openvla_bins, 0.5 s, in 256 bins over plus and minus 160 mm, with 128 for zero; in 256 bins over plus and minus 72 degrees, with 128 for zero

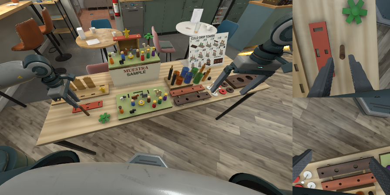R 396 -32 472, 0 60 80, -99 -9 7, 128. L -416 34 584, 0 60 80, 27 77 -58, 33. Base. Camera 637, 0 -60 -80

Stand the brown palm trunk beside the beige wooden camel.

128 128 128 128 128 128 255 129 154 160 127 129 127 66 128 128 128
